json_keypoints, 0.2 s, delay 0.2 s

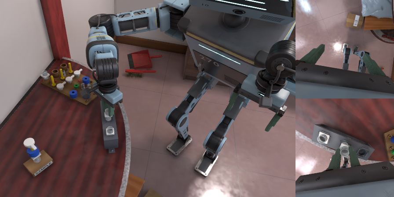R 539 -240 107, 1 -1 -100, -5 -100 1, 23. L 380 206 297, 0 0 -100, 0 -100 0, 110. Base. Camera 961 229 805, -59 -40 -70, -63 77 9
{"right": {"points": [537.8, -239.7, 226.6, 539.8, -218.9, 106.5, 537.6, -261.9, 106.8]}, "left": {"points": [379.8, 205.9, 417.3, 379.8, 140.8, 297.3, 379.8, 270.8, 297.3]}, "base": [0.0, 0.0, 0.000]}

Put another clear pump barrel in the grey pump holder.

{"right": {"points": [537.4, -238.4, 202.3, 539.3, -219.4, 82.2, 537.2, -259.5, 82.5]}, "left": {"points": [379.9, 205.8, 417.2, 379.9, 140.8, 297.2, 379.9, 270.8, 297.2]}, "base": [0.0, -0.1, 0.000]}
